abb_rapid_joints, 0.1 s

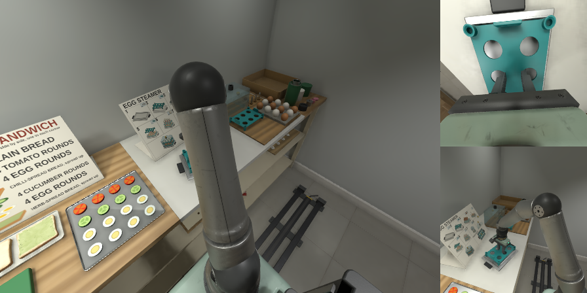R joints 19 25 -14 111 9 44 71, 447 -244 44, 2 0 -100, 94 -33 2, 30. Torso joints 478. Base. Head -44 44. Camera -8 92 634, 52 -50 -69, -69 -72 0
MoveAbsJ [19.4,25.1,-14.2,111.2,9.0,43.8,70.8], vmax, fine, tool0;
g_MoveTo 30.3;
Set_torso [478.3];
Set_base [0.0,0.0,0.0];
Set_head [-43.9,43.6];

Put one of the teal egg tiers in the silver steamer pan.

MoveAbsJ [19.2,26.6,-14.2,110.8,9.0,43.3,71.0], vmax, fine, tool0;
g_MoveTo 22.2;
